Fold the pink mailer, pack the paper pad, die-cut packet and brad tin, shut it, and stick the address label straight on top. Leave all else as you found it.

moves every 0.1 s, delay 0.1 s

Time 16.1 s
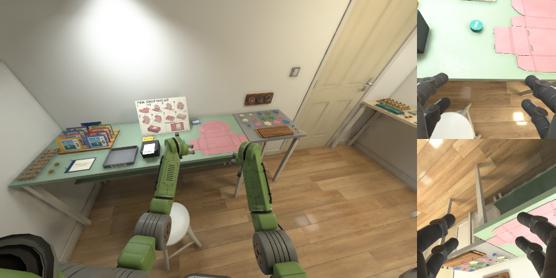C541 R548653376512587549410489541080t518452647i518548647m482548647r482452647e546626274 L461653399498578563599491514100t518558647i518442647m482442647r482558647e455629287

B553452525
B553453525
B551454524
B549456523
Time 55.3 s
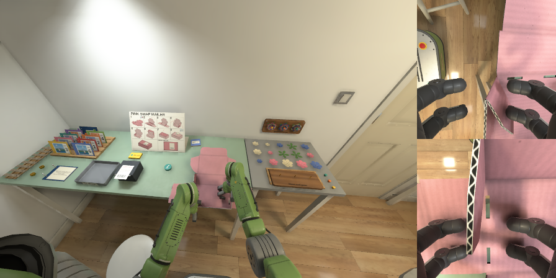C540 R530696351500600501400500507045t518469631i518531630m482532631r482469630e543637275 L481689331501598521506479598046t518531631i518469630m482469631r482532631e452644249

Rt501499502 L505504497r500499500
L500500511
L496494525r500498500
L493489533
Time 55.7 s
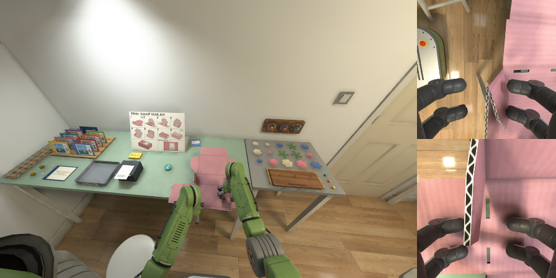C540 R530696351500600501400500506045t519469631i518531630m482531631r482469630e543638275 L482690331501598521506479598046t518531631i518469630m482469631r482532631e452645248

L491481529
Rt500499502 L490472519
Ri500510505 L491467510500503501500
L492467506499508502500t500498500i500501500m500501500r500499500
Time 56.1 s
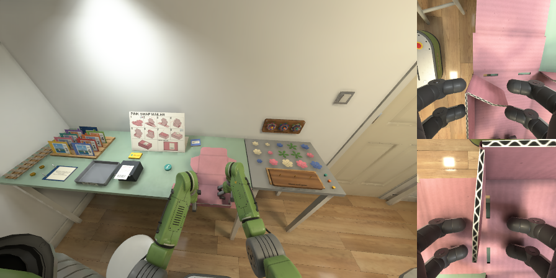C540 R530696351500600501400500506045t519470631i518531630m482531631r482469630e543638275 L478680341502598521507479598046t518531631i518469630m482468631r482531631e455642258

Rt499499502m500500501 L495477509497515503500t500494500i500507500m500499500r500493500
Rr500495503 L499488515495523505500t500494500i500510500m500499500r500495500
L501495521494528505500i500505500r500495500
L502498523494531505500t500498500i500505500r500495500
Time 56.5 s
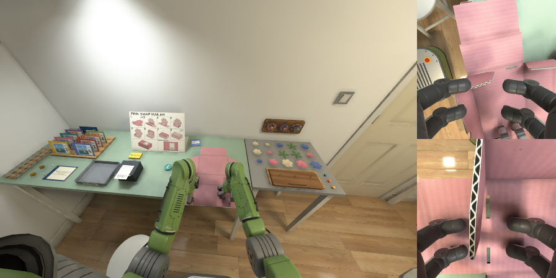C540 R530696351500600501400500506045t518470631i518531630m482531631r482469630e543638275 L477671345501599516533485593033t518525631i518476631m482468631r482526631e456637265

L501500524494532504500t500498500r500495500
L501501523494532503500
Rt500499502 L502500524495532502500t500498500
Rm500499501 L502500524495532502500t500502499i500501499m500502499r500499499
